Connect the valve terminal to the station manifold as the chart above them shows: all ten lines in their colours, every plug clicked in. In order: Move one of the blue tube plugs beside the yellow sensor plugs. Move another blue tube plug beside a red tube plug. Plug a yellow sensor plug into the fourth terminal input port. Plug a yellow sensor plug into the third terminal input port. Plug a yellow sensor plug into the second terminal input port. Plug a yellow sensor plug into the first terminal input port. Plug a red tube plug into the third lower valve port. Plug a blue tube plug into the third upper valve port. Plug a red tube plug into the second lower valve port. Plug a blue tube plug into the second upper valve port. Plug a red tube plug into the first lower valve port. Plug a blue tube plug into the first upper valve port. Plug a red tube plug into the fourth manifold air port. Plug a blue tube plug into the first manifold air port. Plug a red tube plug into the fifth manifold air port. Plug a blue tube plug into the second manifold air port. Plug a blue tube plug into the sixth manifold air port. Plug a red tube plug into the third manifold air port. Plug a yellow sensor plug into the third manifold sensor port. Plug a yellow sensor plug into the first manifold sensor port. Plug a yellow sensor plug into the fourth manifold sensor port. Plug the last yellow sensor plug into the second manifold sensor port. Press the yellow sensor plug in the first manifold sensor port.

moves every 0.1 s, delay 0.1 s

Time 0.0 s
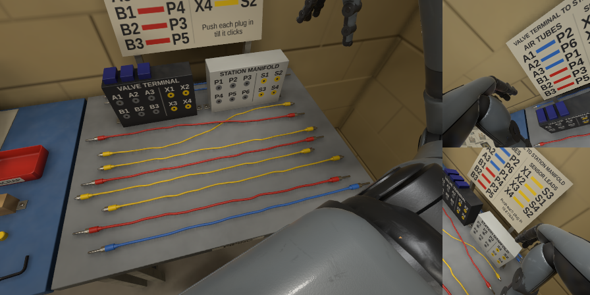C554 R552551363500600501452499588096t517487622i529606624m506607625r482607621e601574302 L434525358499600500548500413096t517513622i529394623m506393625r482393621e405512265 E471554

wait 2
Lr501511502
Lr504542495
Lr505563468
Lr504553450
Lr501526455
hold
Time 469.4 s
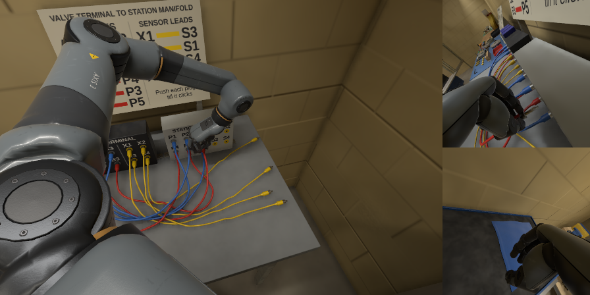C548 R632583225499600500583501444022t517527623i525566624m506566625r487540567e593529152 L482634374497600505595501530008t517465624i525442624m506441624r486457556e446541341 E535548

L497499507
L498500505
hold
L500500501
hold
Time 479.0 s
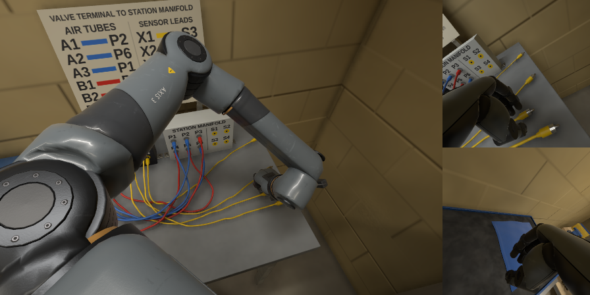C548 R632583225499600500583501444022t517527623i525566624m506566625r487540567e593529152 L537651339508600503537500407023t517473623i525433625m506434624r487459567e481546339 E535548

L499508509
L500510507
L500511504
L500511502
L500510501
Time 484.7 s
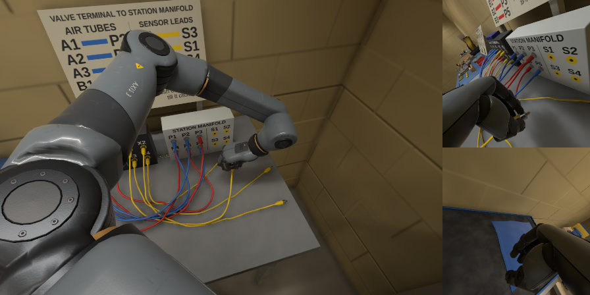C548 R632583225499600500583501444022t517527623i525566624m506566625r487540567e593529152 L506641357494600507600506500008t516466623i524443625m506441624r486458557e465547342 E535548

L487513511500483501500
L489514510500483501500
L491513510501485500500
L493509508501489500500
L495506505500493500500
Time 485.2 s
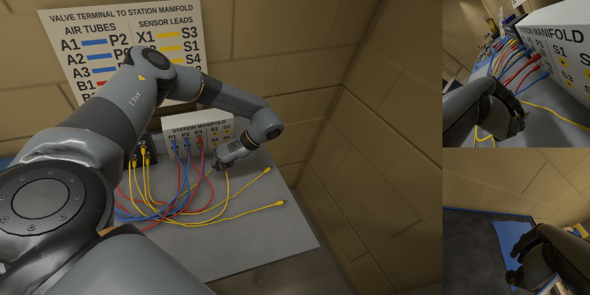C548 R632583225499600500583501444022t517527623i525566624m506566625r487540567e593529152 L501647363491599506596507528008t516466623i524443625m506441624r486458557e464554342 E535548

L498503502500496500500
L500501500
hold
hold
L498500504
L497499510
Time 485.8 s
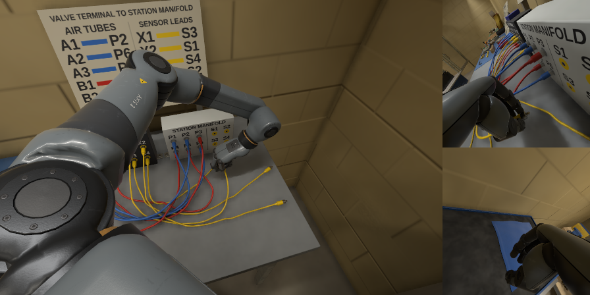C548 R632583225499600500583501444022t517527623i525566624m506566625r487540567e593529152 L500648364490599506595507532008t516466623i524443625m506441624r486458557e464554342 E535548

L495499518500501500500
L493499524t504480493i499514494
L492500528
L492500529
L493499526501501500500
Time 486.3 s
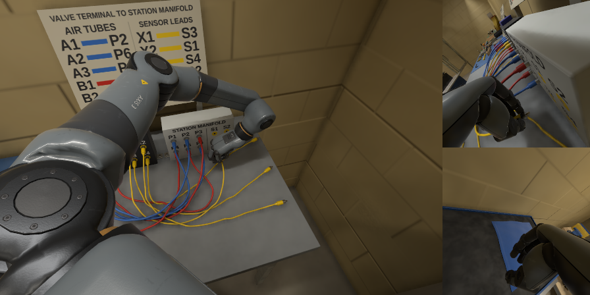C548 R632583225499600500583501444022t517527623i525566624m506566625r487540567e593529152 L497648375490599506595508531008t517466623i524443625m506441623r486458557e466556342 E535548

L494499522
L495499516
L497500511
L499500506
L499500504
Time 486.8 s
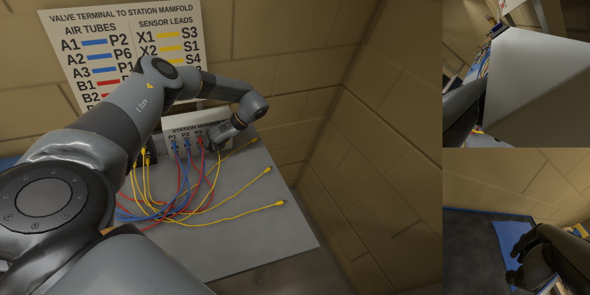C548 R632583225499600500583501444022t517527623i525566624m506566625r487540567e593530152 L494648385490599506595507530008t517466623i524442625m506442623r486458557e468557342 E535548

hold
hold
hold
L499500504500500500500t502490497i499507498m500504499
L499500506t501500500i500501500m500501500
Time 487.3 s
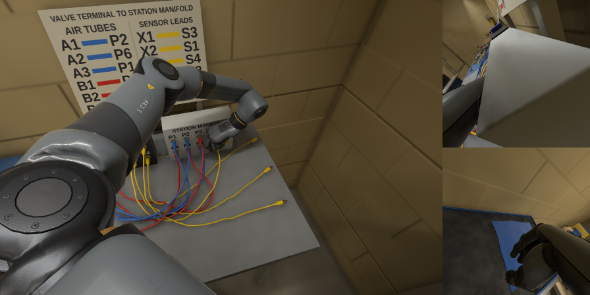C548 R632583225499600500583501444022t517527623i525566624m506566625r487540567e593530152 L494647385490599506595507530008t517466623i524443625m506442623r486458557e468557342 E535548

L499500506t500501500i500499500m500499500
L499501504501500500500t500502500i500499500m500498500
L502504496507500501500t500502500i500498500m500497500
L505506489511501502500t501503500i500498500m500497500
L504505489508501501500t500503500i500496499m500497500
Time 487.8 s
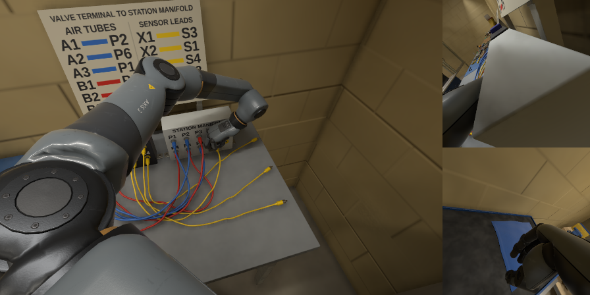C548 R632583225499600500583501444022t517527623i525566624m506566625r487540567e593530152 L495648385489599513595506530014t516469623i525439626m506439624r486458557e467556342 E535548

L502501495
Lt500501500m500500499
Li500497500m500500501r500501503
Lt500497500i500503500m500501501r500502510
Lt500495500i500505500m500502501
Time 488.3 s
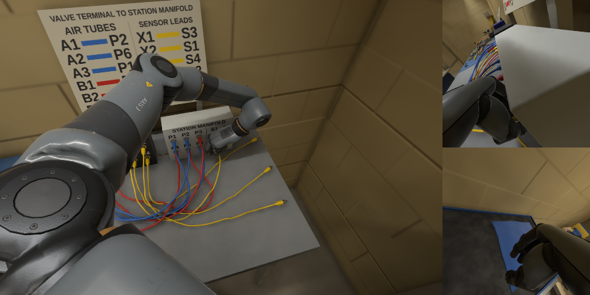C548 R632583225499600500583501444022t517527623i525566624m506566625r487540567e593529152 L495649383489598518595505530019t517471623i525435625m506437624r487458559e467556342 E535548

Lm500504500
Lt500496500i499506500m500505500
Lt500496500i500500499m500504500
Lt500501500i500500499m500505500
Lm500505500
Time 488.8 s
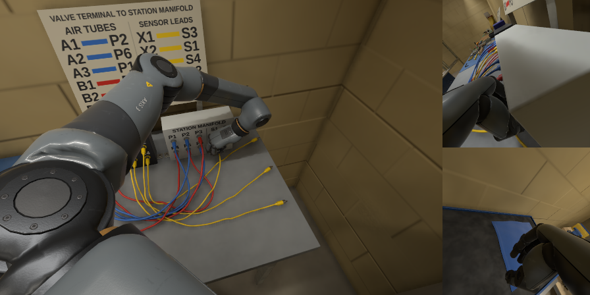C548 R632583225499600500583501444022t517527623i525566624m506566625r487540567e593530152 L495649383489598518595505530010t517467624i525439625m506442625r487459567e467556342 E535548

Lt501494498i500506499m500502499r500500499
Lt501485495i499509498m500504497r500500497
Lt502482494i499510497m500505496
Li499509497r500500497
Lm500506497r500500497
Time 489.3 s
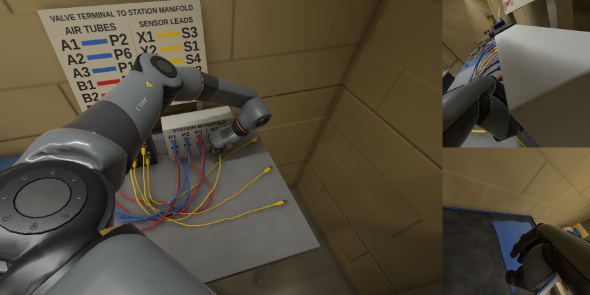C548 R632583225499600500583501444022t517527623i525566624m506566625r487540567e593529152 L495649383489598517595505530007t516465623i525440625m506443624r487459564e467556342 E535548

L501500500500500501500t502484495r500500497
Li499510497r500500497
L500500501499500500500t502483495r500500497
L500499502495498498500t502483494m500507497
L500498503491496497500r500499497
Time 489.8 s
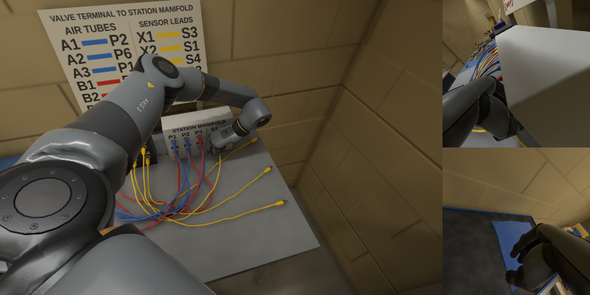C548 R632583225499600500583501444022t517527623i525566624m506566625r487540567e593530152 L495649383488598516595506530007t516465623i525440625m506443624r487459560e467557342 E535548

L500499505493497498500t503480493i499512496m500509496
L499500506t503479492i499513495
L499500508r500499499
L499500510m500510495
L499500511r500499499
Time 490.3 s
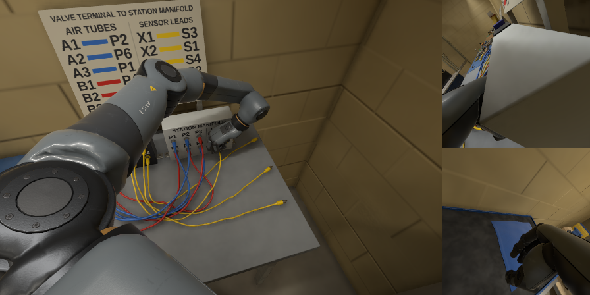C548 R632583225499600500583501444022t517527623i525566624m506566625r487540567e593530153 L496648385490599507594507534006t515464623i525439625m506443624r487458557e469559342 E535548

L499500511
L499501511
L498503511
L496502511
L496500511
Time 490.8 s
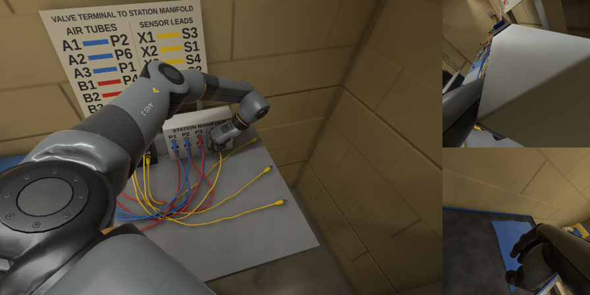C548 R632583225499600500583501444022t517527623i525566624m506566625r487540567e593530153 L496649386490599507594507534006t515463623i525439625m506442624r486457556e470559342 E535548

hold
L499499508
L499499505
L499500502
L500500500
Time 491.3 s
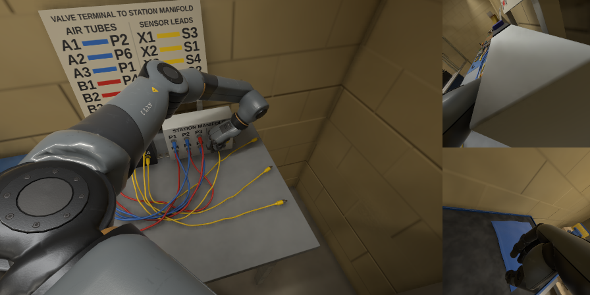C548 R632583225499600500583501444022t517527623i525566624m506566625r487540567e593530153 L495648386490599507594507534006t515463623i525439625m506442625r486457556e469559342 E535548

L500500498
hold
hold
hold
L501500499
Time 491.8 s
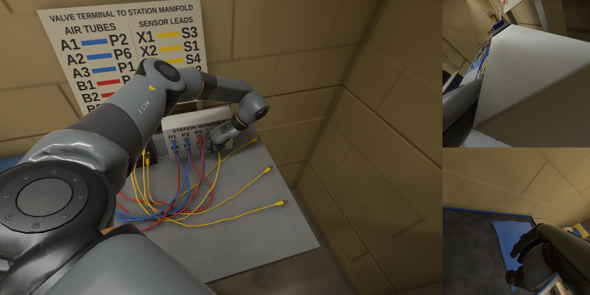C548 R632583225499600499583501444022t517527623i525566624m506566625r487540567e593529152 L495649385490599508594507533006t516463623i525439625m506442624r486457556e468558341 E535548

Lm500510495
Lt503487495i499509497m500506497r500501502
Lt501499499i500501499m500498499r500501505
Lt501508501i500495500m500492500r500502509
Lt501509501i501495500m500492500r500501508
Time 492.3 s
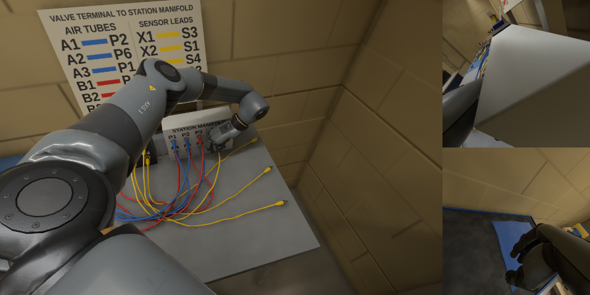C548 R632583225499600499583501444022t517527623i525566624m506566625r487540567e593529152 L495649385490599508594507533009t516465623i525438625m506441624r487458559e468558341 E535548

Lt500509501i500495500m500493501
Lt500504500i500498500m500497500r500500502
Lm500499500
L499499500m500501500
L500497499
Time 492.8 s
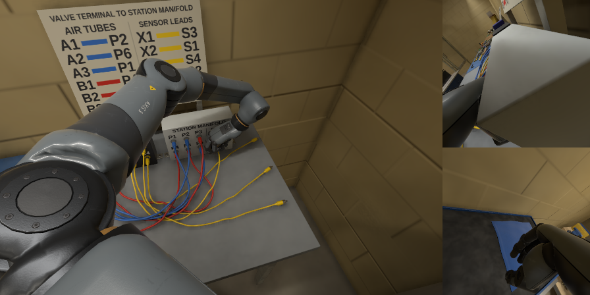C548 R632583225499600500583501444022t517527623i525566624m506566625r487540567e593529152 L495648384490599508594507533023t517473623i525433625m506433624r487459566e468558341 E535548

L501495497
L503490492500502500500
L505485488500504500500
L508484483500508500500
L511487478499512500500
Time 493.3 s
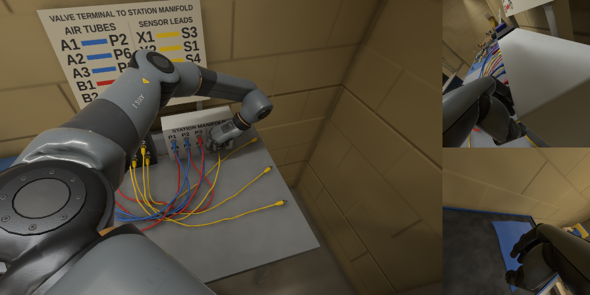C548 R632583225499600499583501444022t517527623i525566624m506566625r487540567e593529152 L498643379491599509596506527022t517473623i525433625m506434625r487459566e465553342 E535548

L514490475499515499500
L516492475499517499500
L518494475499519500500
L520495475499519500500
L521497476499519499500
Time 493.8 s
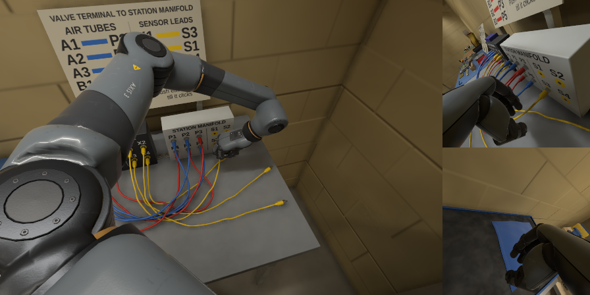C548 R632583225499600499583501444022t517527623i525566624m506566625r487540567e593529152 L507639366495599510600506495022t517473623i525433625m506434625r487459566e465546342 E535548

L522498477499518499500
L522499477499518500500e515492498
L522499477500519499500e515492498
L523500478500519499500
L523500478499518499500
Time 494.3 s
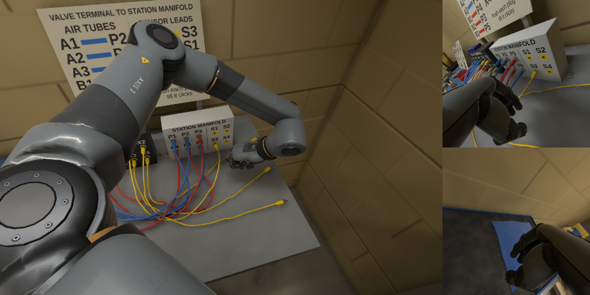C548 R632583225499600500583501444022t517527623i525566624m506566625r487540567e593529152 L519638354500600510592504461022t517473623i525433625m506434625r487459566e472543341 E535548

L523502478499518499500
L524503478499519499500
L524504479499519499500
L523504479499519499500
L523505479500519499500
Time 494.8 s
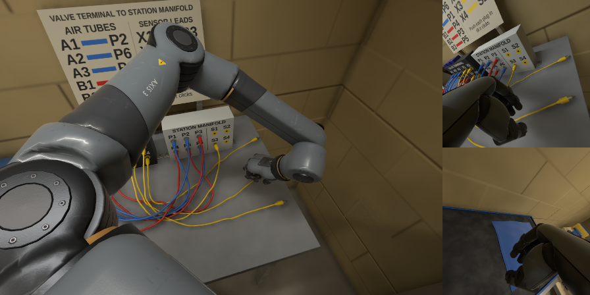C548 R632583225499600499583501444022t517527623i525566624m506566625r487540567e593529152 L532640342504600507573502431022t517473623i525434625m506434625r487459566e480543339 E535548

L523507480500518499500
L523509481499518499500
L522512482499519499500
L520515484499518499500
L516516486500516499500
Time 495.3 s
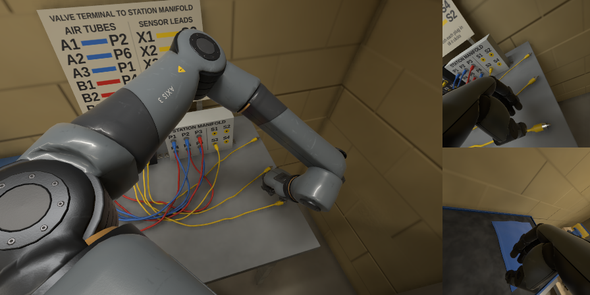C548 R632583225499600500583501444022t517527623i525566624m506566625r487540567e593529152 L544646332507600504545500411022t517473623i525434625m506434625r487459566e489545336 E535548

L511514491500512499500
L506510495499508499500
L502505498500504499500
L500502499500502500500
hold
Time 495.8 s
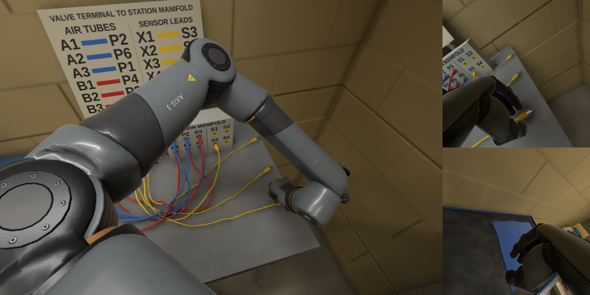C548 R632583225499600500583501444022t517527623i525566624m506566625r487540567e593529152 L547650329508600503532500405022t517473623i525434625m506434625r487459566e492547335 E535548

hold
L500501503
L500503505
L499506508
L499508510
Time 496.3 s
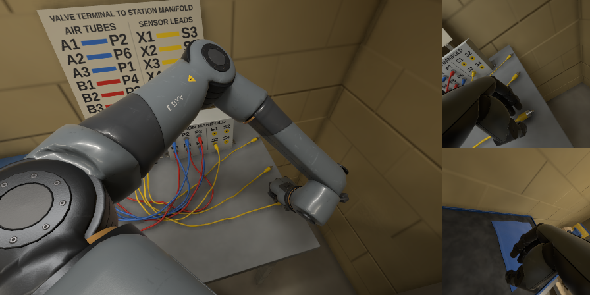C548 R632583225499600500583501444022t517527623i525566624m506566625r487540567e593529152 L547652331508600502532500405022t517473623i525434625m506434625r487459566e492548335 E535548

L500510508
L500510505
L500510502
L500510500
L500508500
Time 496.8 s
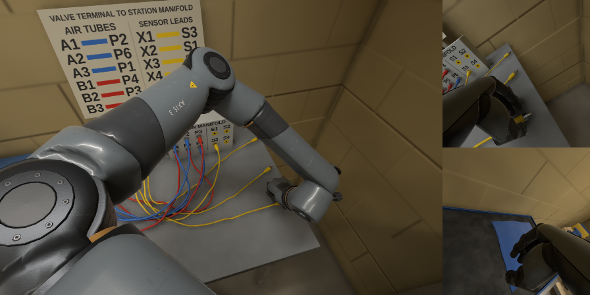C548 R632583225499600500583501444022t517527623i525566624m506566625r487540567e593529152 L547657333508600502532500405022t517473623i525434625m506434625r487459566e492552335 E535548

L500505500
L500504500
Lm500498501
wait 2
L500504499t500496500i499505500m500502501
L500505498
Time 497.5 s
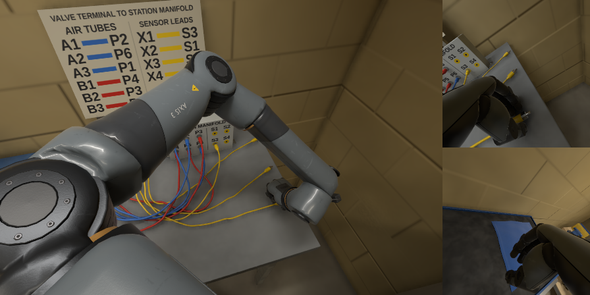C548 R632583225499600500583501444022t517527623i525566624m506566625r487540567e593530152 L547658334508600503532500405022t517473623i525434625m506435623r487459566e492552335 E535548

Li499506500m500503501
Lt500496500i499507499m500503501
Li499507499m500503501
L501506496t500497500i499507499m500503501
Lt500501500i500501500m500503501
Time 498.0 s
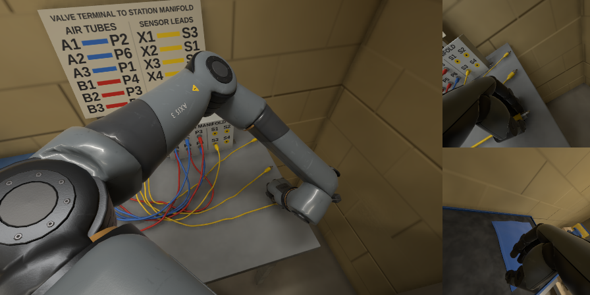C548 R632583225499600500583501444022t517527623i525566624m506566625r487540567e593530152 L547658334508600503532501405011t517468623i525441625m506439624r487459566e493552335 E535548

Lt500499500i500501500m500499501
Lt501491497i500505498m500502499r500500499
Lt502483495i499509497m500505498r500500497
Lt502478492i499512495m500509496
Lt502480493r500500497
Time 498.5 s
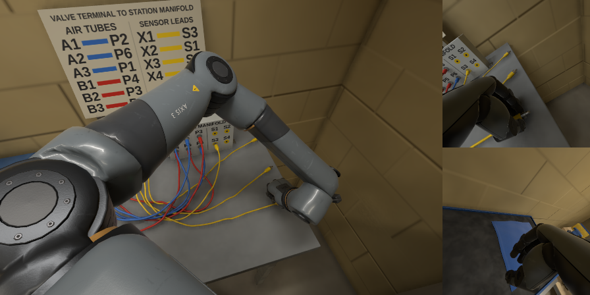C548 R632583225499600500583501444022t517527623i525566624m506566625r487540567e593530152 L547658334508600503532501405009t517465623i525441625m506439623r487459564e493552335 E535548

Li499513495m500509497r500500497
L500504498
L500501498r500500497
L500496498t503481493
L500489499r500499497
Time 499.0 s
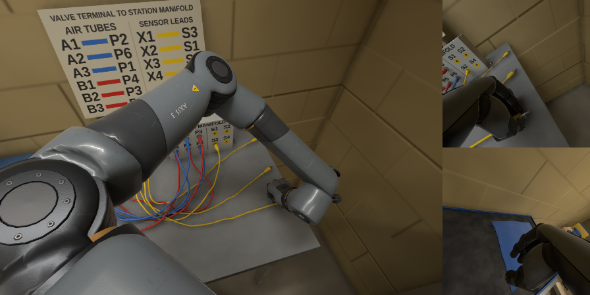C548 R632583225499600500583501444022t517527623i525566624m506566625r487540567e593530152 L547658333508600503532500405008t516465623i525442624m506440624r487459560e492552335 E535548

L500483501
L499485501
L499489500i499512496r500499498
L500494500
hold
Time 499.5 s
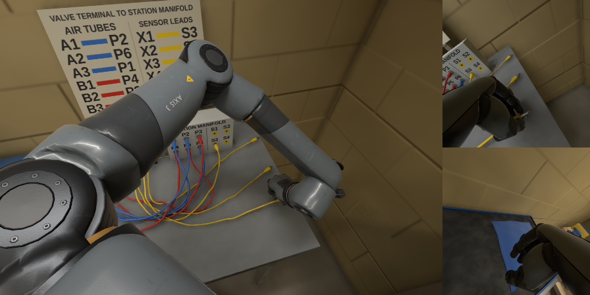C548 R632583225499600500583501444022t517527623i525566624m506566625r487540567e593529152 L547651333508600502532500405008t516465623i525442625m506440624r487458557e491547336 E535548

hold
hold
L499496500500497500500
L498491501500494500500
L497484502501490501500
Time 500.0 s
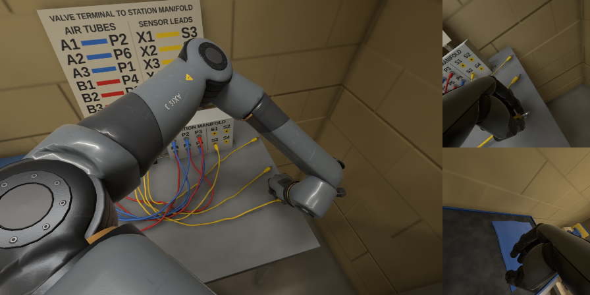C548 R632583225499600500583501444022t517527623i525566624m506566625r487540567e593529152 L547650333508600503535500406008t516465623i525442625m506440624r486458556e490547336 E535548

L495480502501486501500
L492477503500484500500
L488477505500483500500
L484478506500482501500
L482481507500481501500
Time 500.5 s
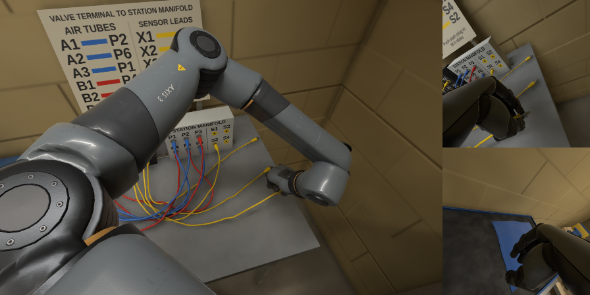C548 R632583225499600500583501444022t517527623i525566624m506566625r487540567e593529152 L542639335507600506559501419008t516465623i525442625m506440624r486458556e486542337 E535548

L479484508500482500500
L477486508500482500500
L476489509500482500500
L475492509500482501500
L475494509499482501500
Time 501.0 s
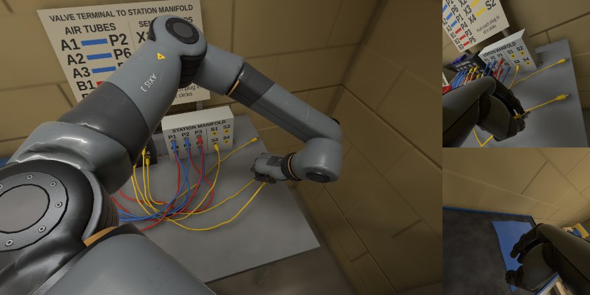C548 R632583225499600500583501444022t517527623i525566624m506566625r487540567e593529152 L531631340505600508583500444008t516465623i525442625m506440624r486458556e477539340 E535548

L474495510499482500500
L474498512500481500500
L475499512500481500500
L476501514500482501500
L477502515500482501500
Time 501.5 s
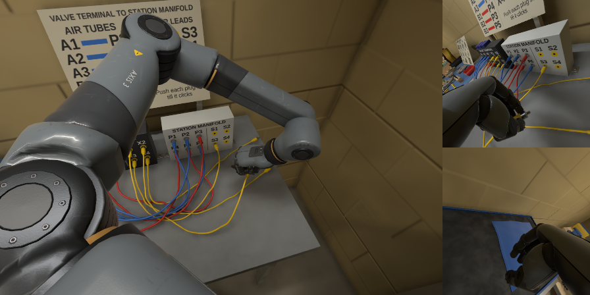C548 R632583225499600500583501444022t517527623i525566624m506566625r487540567e593529152 L517629346502600508597500476008t516465623i525442625m506440624r486458556e466540342 E535548

L478504517500482500500
L480504519500482500500
L481505520500482500500
L483505521500482500500
L485506520500483500500
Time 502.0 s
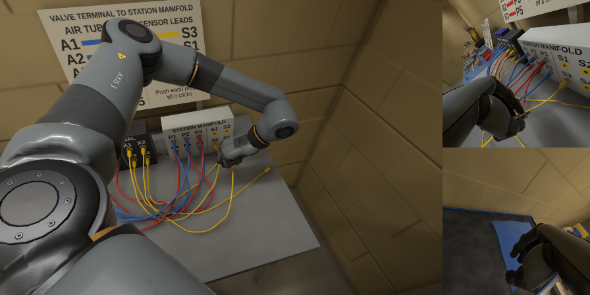C548 R632583225499600500583501444022t517527623i525566624m506566625r487540567e593530152 L506632356499600508600501510008t516465623i525442625m506440624r486458556e458543342 E535548

L488506519500485500500
L491505515500489500500
L494502510500493500500
L497501505500496500500
hold
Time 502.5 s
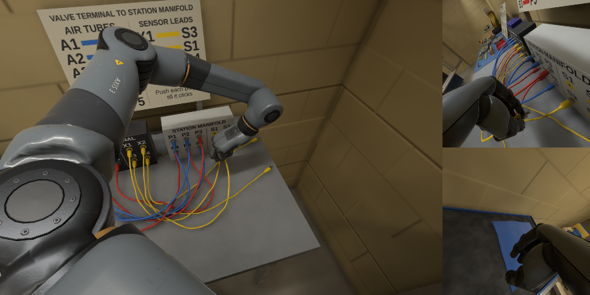C548 R632583225499600500583501444022t517527623i525566624m506566625r487540567e593529152 L500634364497600508595501531008t516465623i525442625m506440624r486458556e457545342 E535548

Lt504481493
hold
hold
L499500504
L497499509
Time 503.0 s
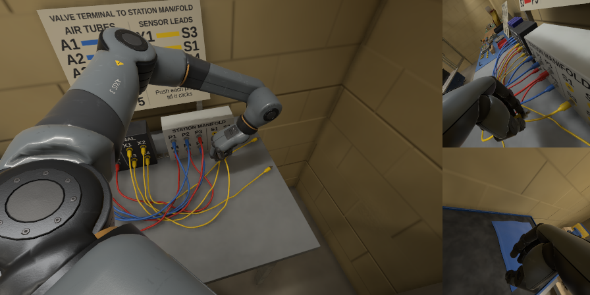C548 R632583225499600500583501444022t517527623i525566624m506566625r487540567e593529152 L500634364497600508595501531008t517466623i525442625m506441624r486458556e457545342 E535548

L494500517
L493500524
L492500528
L491500529499501500500
L492500526
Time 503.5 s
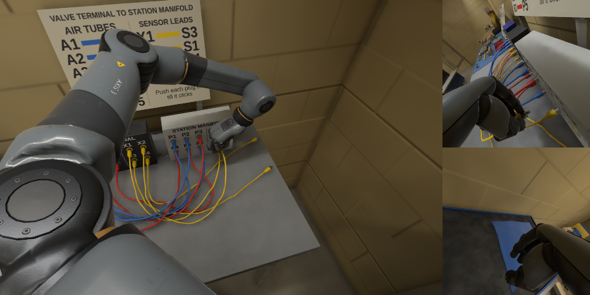C548 R632583225499600500583501444022t517527623i525566624m506566625r487540567e593529152 L497634375497600507595501531008t517466623i525442625m506441624r486458556e458546342 E535548

L494499521
L496499515
L497500510
L498500506
L499500503
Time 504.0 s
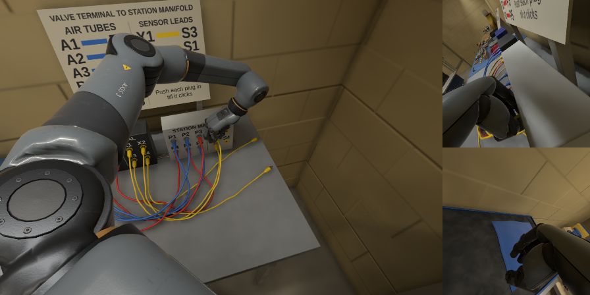C548 R632583225499600500583501444022t517527623i525566624m506566625r487540567e593529152 L494634384497600506595501531008t517465623i525442625m506441624r486458556e459548342 E535548

hold
L499501502
hold
hold
L499500502t503482493
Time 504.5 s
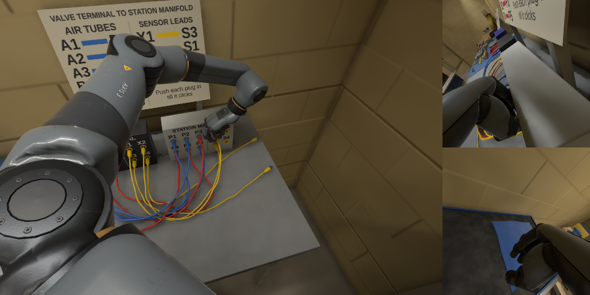C548 R632583225499600500583501444022t517527623i525566624m506566625r487540567e593530152 L494634385497600506595501531008t517465623i525442625m506441624r486458556e459548343 E535548

L499500504t501491497i500506498m500504498
L498500506t500501500i500499500m500499500
L498500506
L499501503501500500500t501501500i500498500m500498500
L503504495507500501500t501502500i500498500m500497500
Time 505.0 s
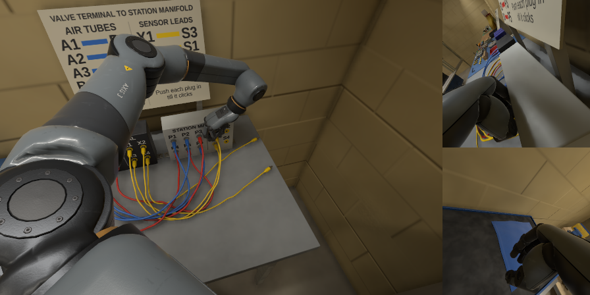C548 R632583225499600500583501444022t517527623i525566624m506566625r487540567e593530152 L494634386497600507595501531010t516467623i525440625m506440624r486458556e460548343 E535548

L505506488513501502500t501504500i500497500m500496500
L504504489510501502500t500504500i500497500m500496500
Lt500502500m500498500e502496500
Li500497500m500500501r500501503
Lm500500501r500502506
